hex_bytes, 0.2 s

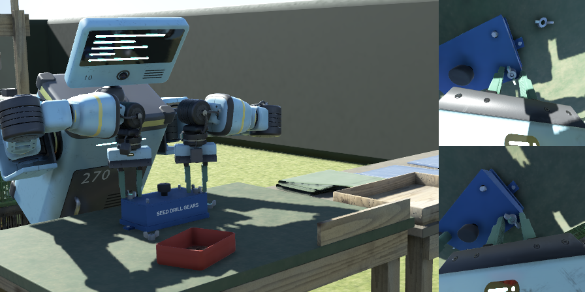R -245 405 1860, 0 100 1, -97 0 -25, 31. L -72 406 1911, 0 100 0, 99 0 12, 31. Base. Camera 490, 0 15 99, 100 2 0

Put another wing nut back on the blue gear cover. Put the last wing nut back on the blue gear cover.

7FF7FC801800801816AD78008008008007FE7EFAD6800800800
